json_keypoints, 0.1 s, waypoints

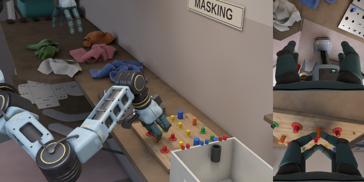R 442 -478 53, 49 -9 -87, 17 98 0, 6, tips 19 -11 129, 19 11 130, -19 5 128, -19 -5 128. L 486 103 271, 0 0 -100, 0 -100 0, 112, tips 19 66 131, 19 -66 131, -19 -66 131, -19 66 131. Base. Camera -342 -1242 667, 61 68 -40, 75 -67 0
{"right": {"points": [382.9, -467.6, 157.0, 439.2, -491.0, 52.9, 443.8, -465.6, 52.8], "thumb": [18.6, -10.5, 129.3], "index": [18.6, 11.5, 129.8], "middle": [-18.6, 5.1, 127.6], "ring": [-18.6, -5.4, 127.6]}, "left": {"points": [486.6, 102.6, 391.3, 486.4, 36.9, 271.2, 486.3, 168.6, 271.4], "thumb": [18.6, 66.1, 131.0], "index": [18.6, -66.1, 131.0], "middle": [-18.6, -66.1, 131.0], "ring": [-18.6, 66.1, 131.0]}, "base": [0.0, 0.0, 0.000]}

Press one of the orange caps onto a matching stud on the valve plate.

{"right": {"points": [382.3, -468.2, 156.8, 439.9, -488.3, 53.1, 443.2, -468.6, 53.0], "thumb": [18.6, 10.6, 117.7], "index": [18.6, -22.5, 106.8], "middle": [-18.6, -21.0, 108.7], "ring": [-18.6, 20.7, 108.7]}, "left": {"points": [486.0, 103.1, 391.6, 486.0, 37.4, 271.5, 485.8, 169.1, 271.6]}, "base": [0.1, -0.5, 0.000]}
